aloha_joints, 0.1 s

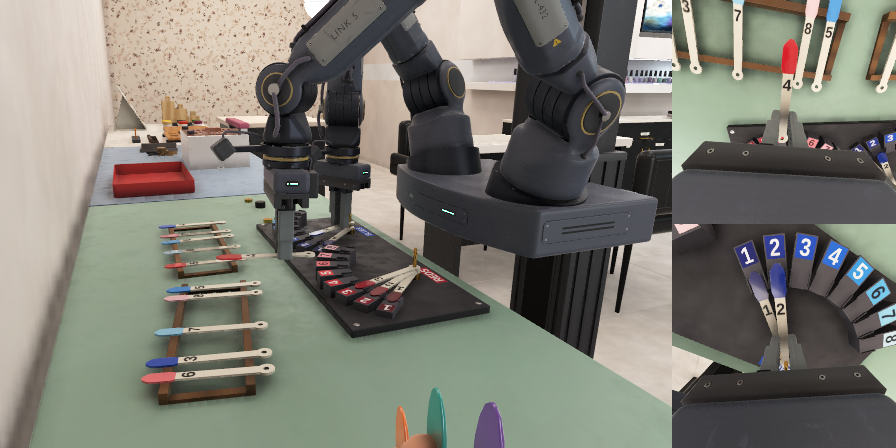R joints -24 43 -10 132 -51 15 34, 320 -114 46, 3 2 -100, 54 -84 0, 12. L joints 0 47 11 94 -40 47 30, 511 143 90, 4 0 -100, -11 -99 0, 12. Torso joints 532. Base. Camera 701 833 330, -35 -90 -27, -93 36 1
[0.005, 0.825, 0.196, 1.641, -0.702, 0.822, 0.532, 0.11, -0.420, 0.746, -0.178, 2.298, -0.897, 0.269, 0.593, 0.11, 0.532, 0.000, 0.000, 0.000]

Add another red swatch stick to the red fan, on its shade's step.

[-0.049, 0.731, 0.138, 1.849, -0.737, 0.700, 0.694, 0.00, -0.397, 0.774, -0.155, 2.275, -0.881, 0.293, 0.576, 0.22, 0.532, 0.000, 0.000, 0.000]
